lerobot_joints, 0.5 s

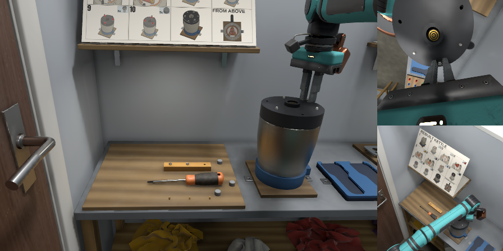R joints -5 -13 106 0 87 46, 520 43 239, 0 0 -100, 65 76 0, 14. Base. Camera -226 185 451, 89 22 -41, 25 -97 3
{"j1.pos": -5.5, "j2.pos": -13.1, "j3.pos": 106.2, "j4.pos": -0.1, "j5.pos": 86.9, "j6.pos": 45.9, "grip.pos": 13, "forward.pos": 0.0, "left.pos": 0.0, "turn_left.pos": 0.0}

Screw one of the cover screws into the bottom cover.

{"j1.pos": -5.2, "j2.pos": -13.2, "j3.pos": 106.3, "j4.pos": 0.1, "j5.pos": 86.8, "j6.pos": -18.7, "grip.pos": 13, "forward.pos": 0.0, "left.pos": 0.0, "turn_left.pos": 0.0}
